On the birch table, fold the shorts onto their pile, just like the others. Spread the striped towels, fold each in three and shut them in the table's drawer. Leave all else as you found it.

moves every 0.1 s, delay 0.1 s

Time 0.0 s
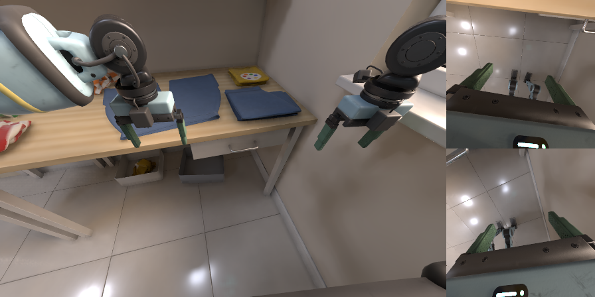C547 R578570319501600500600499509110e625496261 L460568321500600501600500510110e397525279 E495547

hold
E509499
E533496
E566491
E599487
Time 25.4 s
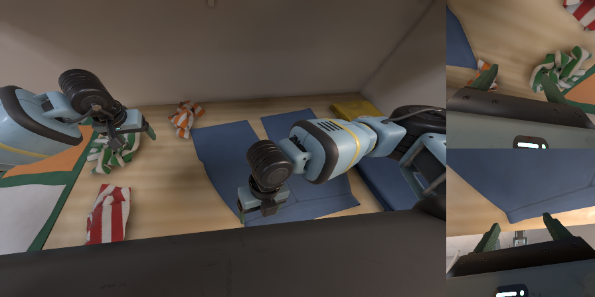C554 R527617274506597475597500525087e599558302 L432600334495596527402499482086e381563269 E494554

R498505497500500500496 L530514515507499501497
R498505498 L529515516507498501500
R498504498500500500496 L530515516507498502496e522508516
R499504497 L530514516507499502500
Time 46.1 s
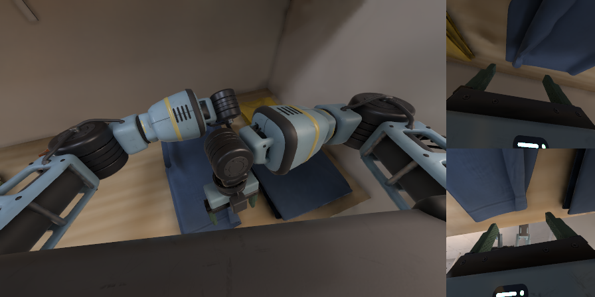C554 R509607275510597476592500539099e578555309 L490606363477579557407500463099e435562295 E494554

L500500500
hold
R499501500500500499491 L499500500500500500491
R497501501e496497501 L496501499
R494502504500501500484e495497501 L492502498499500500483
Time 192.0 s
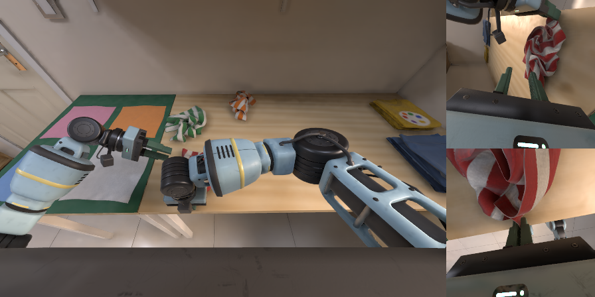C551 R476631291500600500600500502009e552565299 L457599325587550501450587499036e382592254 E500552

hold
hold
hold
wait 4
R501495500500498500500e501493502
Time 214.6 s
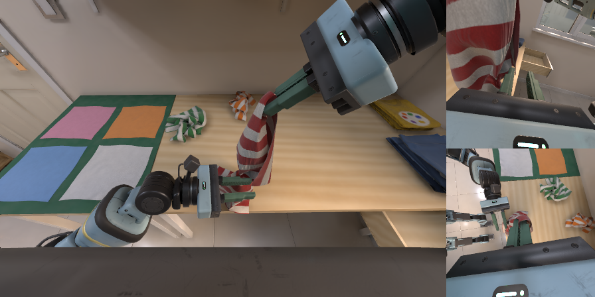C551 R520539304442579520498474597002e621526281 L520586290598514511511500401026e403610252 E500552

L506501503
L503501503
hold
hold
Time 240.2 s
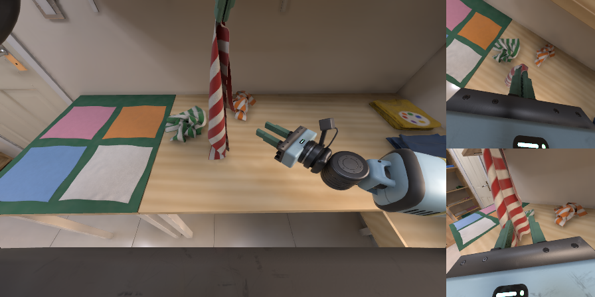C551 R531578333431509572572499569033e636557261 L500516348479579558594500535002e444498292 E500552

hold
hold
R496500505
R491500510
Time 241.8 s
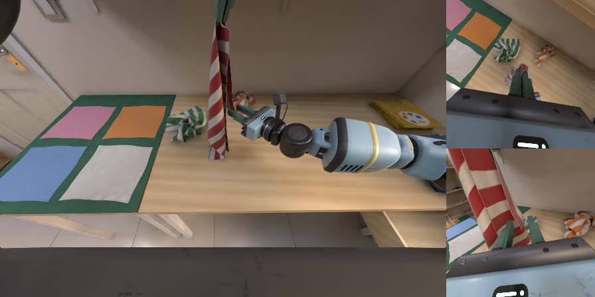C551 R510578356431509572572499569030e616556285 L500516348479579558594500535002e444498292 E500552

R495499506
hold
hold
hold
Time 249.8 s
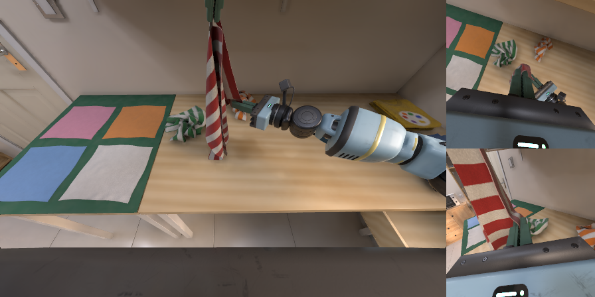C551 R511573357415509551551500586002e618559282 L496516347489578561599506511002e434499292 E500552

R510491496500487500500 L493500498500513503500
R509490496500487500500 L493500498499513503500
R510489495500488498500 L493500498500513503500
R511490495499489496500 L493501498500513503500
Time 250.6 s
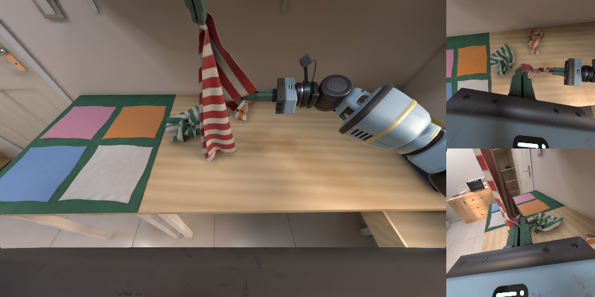C551 R522564353404520520520499598002e620559281 L489516345507577563594517469002e417503291 E500552

R514486495499493491500 L493500498501513503500e483503496
R512486495499493492500 L493501498501513503500
R510486495499493492500 L493500497501513503500
R508486495499494492500 L493500498501513503500
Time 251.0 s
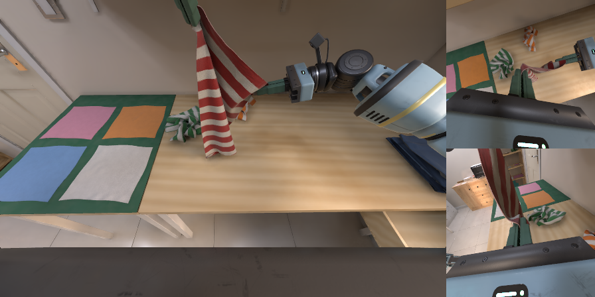C551 R527559352406531511511499599002e621552282 L486516344514577563586521454002e412505290 E500552

R506486496501496490500 L493501498501513503500
R505486496503498489500 L493501498502512502500
R505485496505499488500 L494500498502511501500
R505484496506500487500 L494500498502511502500
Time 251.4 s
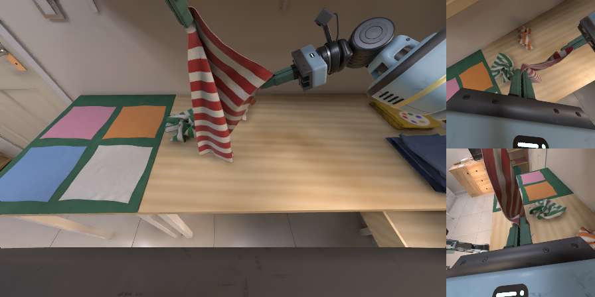C551 R530552350411545507505495600002e620544283 L483516343523576561575526439002e406508289 E500552

R505484495506500487500 L494500498502511502500
R505484495506500488500 L494500498502511502500
R504483494506500488500e500476497 L494500498502511502500
R503483494505500487500 L494500499502511501500
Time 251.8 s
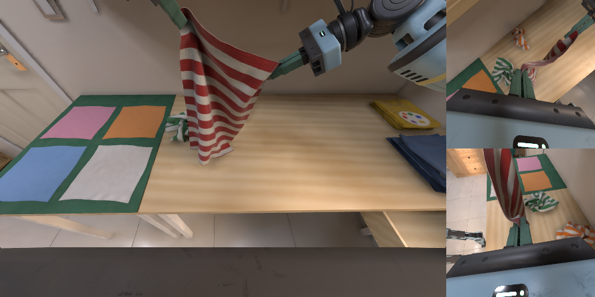C551 R532545348421560512503485599002e620535283 L481516342531575559563530428002e400512288 E500552

R503483494505500488500 L494500498502512501500
R503484494506500488500 L494501498502512502500
R502483494506500488500 L495500498502511502500
R502484494506501488500 L494501498502511502500
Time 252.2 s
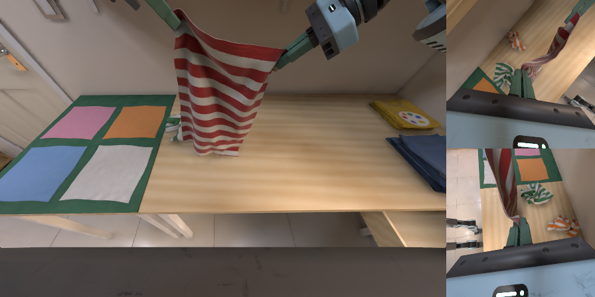C551 R534537345434573518500476597002e619525282 L478517341539574555549534420002e396515286 E500552

R501485495506503488500 L493500498503512501500
R500485496506504488500 L493500498503513500500e489508495
R499484495506504489500e492476497 L494500498503513500500e490507494
R498484495506505489500 L493500498503513501500
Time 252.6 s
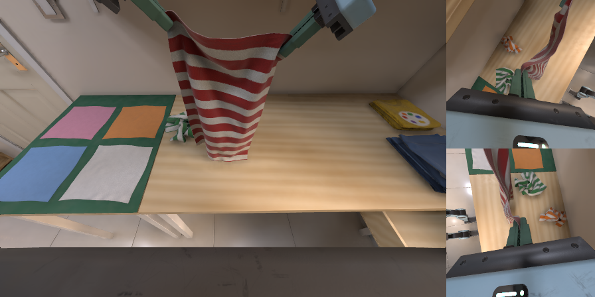C551 R534530343449582527499468595002e616516282 L475517340548572550532539414002e392518285 E500552

R498484495506505489500 L493500498503513501500
R496485495506504489500 L493501498503513501500
R496485495506504488500 L493501498503513500500
R496486494506504489500 L493500498503512500500
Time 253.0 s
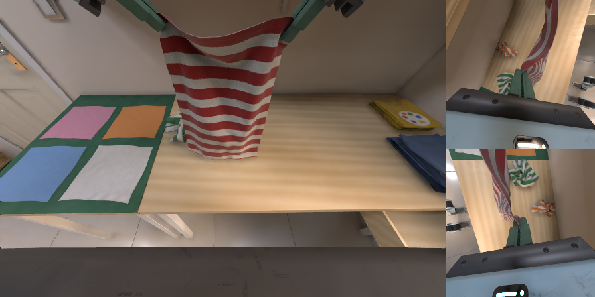C551 R532523341465586538499459591002e611506281 L472517339556571543514543411002e388522283 E500552

R496488495505504491500 L494500498503510501500
R497490497504503493500 L496500499502508501500
R498495498 L498500500501504500500
hold
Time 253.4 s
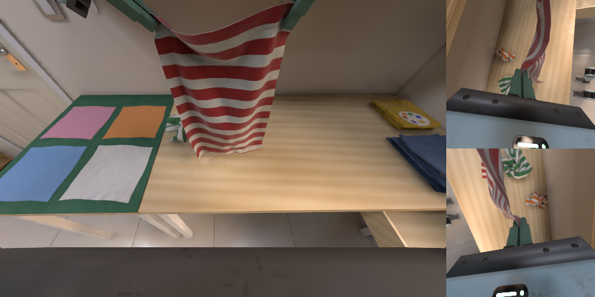C551 R531518339479587545498453588002e606499280 L470517339561570538501547412002e386525283 E500552

hold
hold
hold
hold
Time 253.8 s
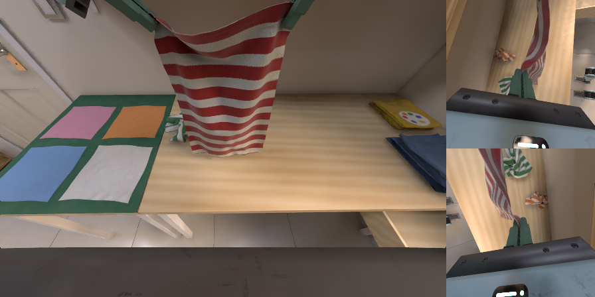C551 R531518339478587545498453588002e605499280 L470517339561569538501547412002e386525283 E500552

hold
hold
hold
hold
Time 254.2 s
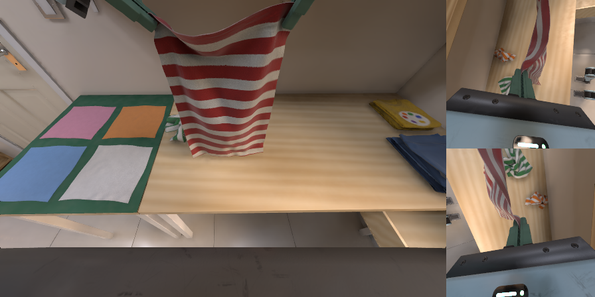C551 R531518339478587545498454589002e605499280 L470517339561569538501547412002e386525283 E500552

hold
hold
hold
hold
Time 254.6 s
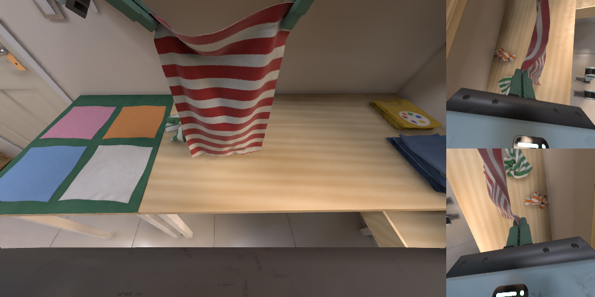C551 R531518339478587545498454589002e606499280 L470517339561569538501547412002e386525283 E500552

hold
hold
hold
hold
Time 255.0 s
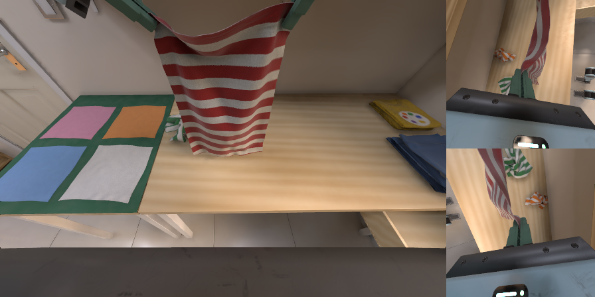C551 R531518339478587545498454589002e606499280 L470517339561569538501547412002e386525283 E500552

hold
hold
hold
hold
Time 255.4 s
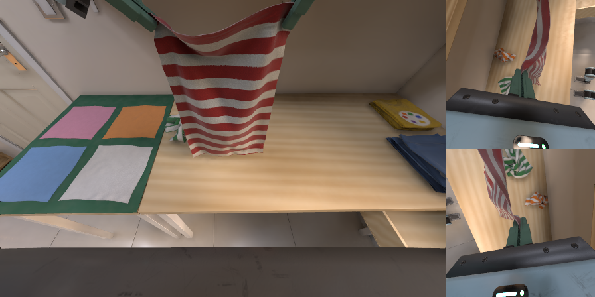C551 R531518339478587545498454589002e606499280 L470517339561569538501547412002e386525283 E500552

hold
hold
hold
hold
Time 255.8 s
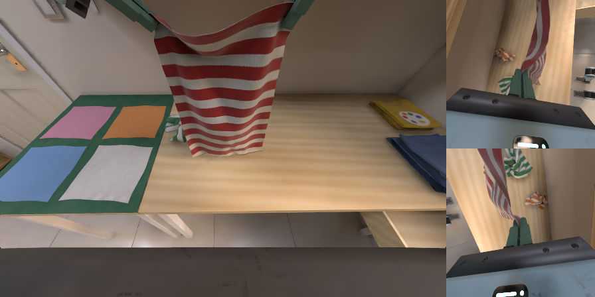C551 R531518339478587545498454589002e606499280 L470517339561569538501547412002e386525283 E500552

hold
hold
hold
hold
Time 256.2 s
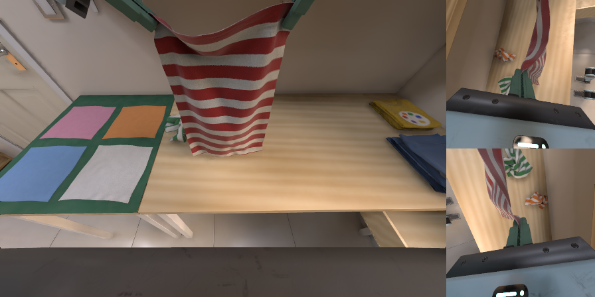C551 R531518339478587545498454589002e606499280 L470517339561569538501547412002e386525283 E500552

hold
hold
hold
hold
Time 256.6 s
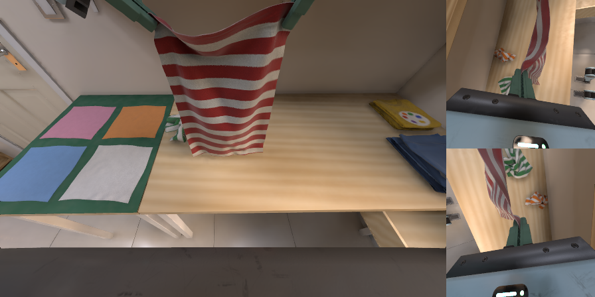C551 R531518339478587545498454589002e606499280 L470517339561569538501547412002e386525283 E500552

hold
hold
B499499500
B498496500
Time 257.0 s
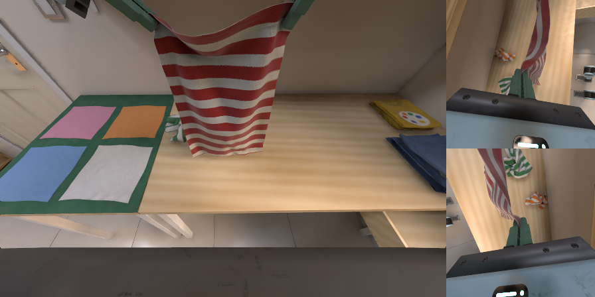C551 R531518339478587545498454589002e606499280 L470517339561569538501547412002e386525282 E500552

L501500499 B498492500
B497488500
B495484500
B494480501
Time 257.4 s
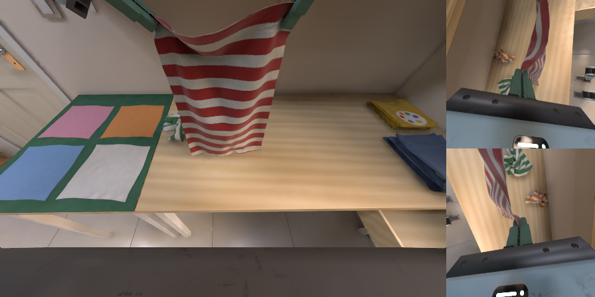C551 R531518339478587545498454589002e605499280 L470517338561569538501547412002e385525283 E500552

B493477501
B492474501
B491471500
B490469500
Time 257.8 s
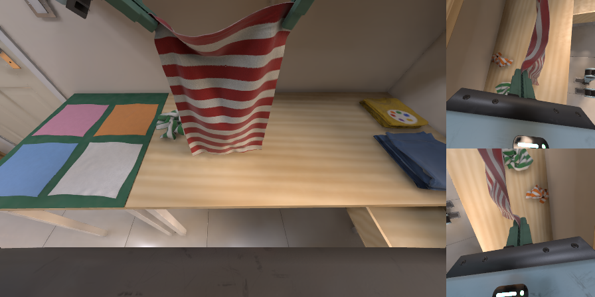C551 R531518339478587545498454589002e604499280 L470517338561569538501547412002e385525283 E500552

B489467501
B489465501
B489464501
B488463501
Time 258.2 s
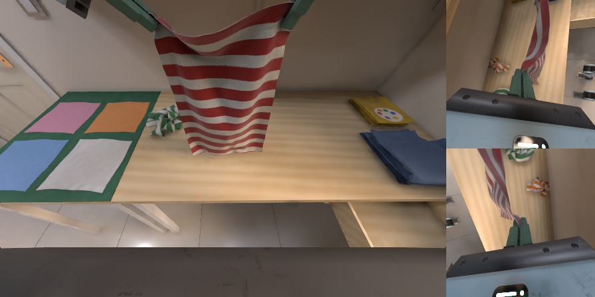C551 R531518339478587545498453589002e604499281 L470517339561569538501547412002e384525283 E500552

B488462501
B488463500
B489464500
B489464501
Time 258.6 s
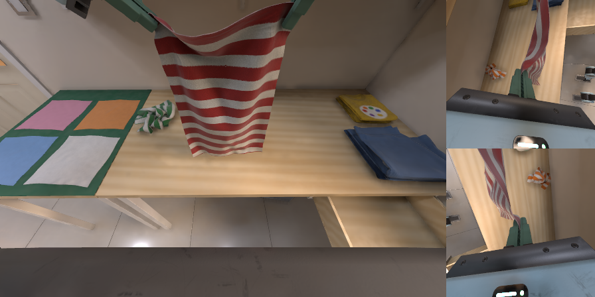C551 R531518339478587545498453589002e603499281 L470517338561569538501547412002e384525283 E500552

B489466501
B490468501
B491469500
B491472500
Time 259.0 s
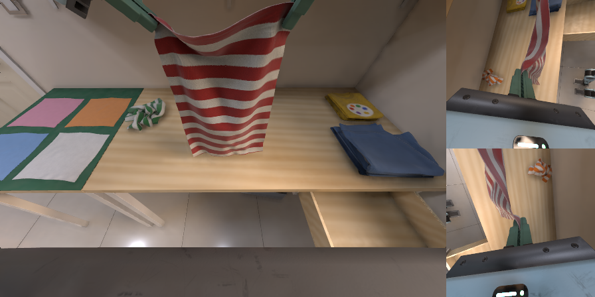C551 R531518339478587545498453588002e604499281 L470517338561569538501547412002e384525283 E500552

R500500501 B492476501
B493479501
B495482500
B496485500
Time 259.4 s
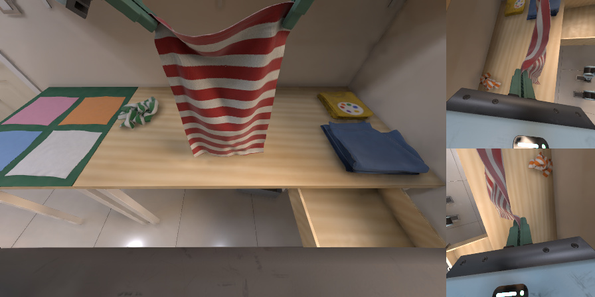C551 R531518339478587545498453589002e604499281 L470517338561569538501547412002e385525283 E500552

B497489500
B498494500
hold
hold
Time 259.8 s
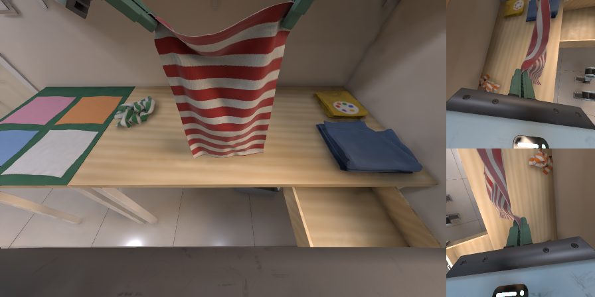C551 R531518339478587545498453588002e605499280 L470517338561570538501547412002e386525283 E500552

hold
hold
hold
hold
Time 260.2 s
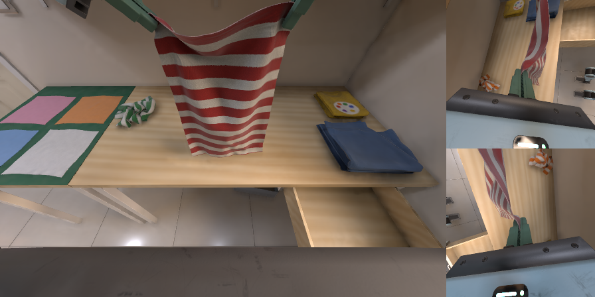C551 R531518339478587545498454589002e605499280 L470517338561569538501547412002e386525283 E500552

hold
hold
hold
hold
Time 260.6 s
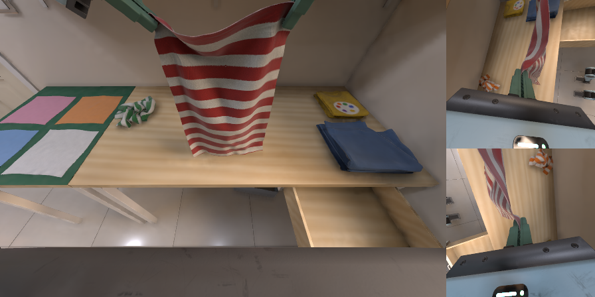C551 R531518339478587545498454589002e605499280 L470517338561569538501547412002e386525283 E500552

hold
R502500491498500500500 L499500491498500500500
R504501481497500500500 L498500482496500500500
R505501473495501500500 L497501473495501500500
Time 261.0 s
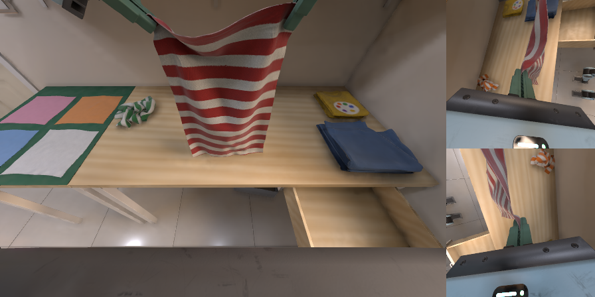C552 R531518336478587543498455589002e606499279 L470517336561570537502545411002e386525282 E500552

R506502467493501500500 L497502467494501500500
R505503467493501500500e510497490 L497503467492501501500
R504505468493501500500 L498504468492501501500
R502510468492500499500 L499508468492501500500
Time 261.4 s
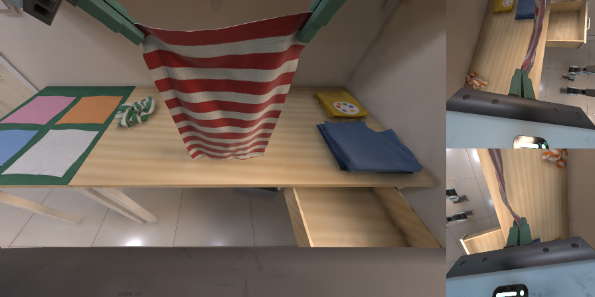C551 R534519323479591536500463593002e611499276 L469518322561574529501536407002e382525279 E500552

R501515468491500499500 L499514468491500500500e489502489
R500521470491500500500 L499520470491500500500
R500525473491500500500 L500525473492500500500
R500527480492500500500e508509499 L500527480493501500500
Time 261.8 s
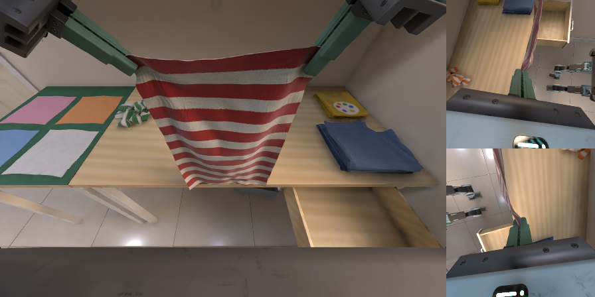C551 R534527309479595524500475597002e614500274 L468525309561576520501524403002e377527274 E500552

R500528487493500500500e507509500 L500528486493501500500
R500529492495500500500e506511502 L500529491495500500500
R500530495497500500500e506512503 L500530495497500500500
R500532496497500500500e506514504 L500532496497500500500
